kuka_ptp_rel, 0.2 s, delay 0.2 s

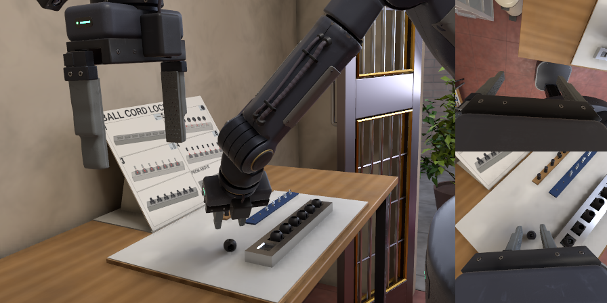R joints -58 71 -35 89 -34 42 114, 523 -31 72, 42 -49 -77, -76 -65 0, 36. L joints -5 9 -14 92 -18 77 -5, 417 343 297, 0 0 -100, 0 -100 0, 110. Torso joints 508. Camera 151 675 369, 45 -87 -20, -89 -45 -5

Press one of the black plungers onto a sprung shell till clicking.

R: PTP_REL {A1 15.06, A2 -7.72, A3 9.95, A4 -0.22, A5 -1.03, A6 -2.33, A7 -21.88}
R: GRIP(25.6)
L: PTP_REL {A1 0.06, A2 -0.04, A3 -0.03, A4 0.01, A5 0.03, A6 -0.02, A7 -0.10}
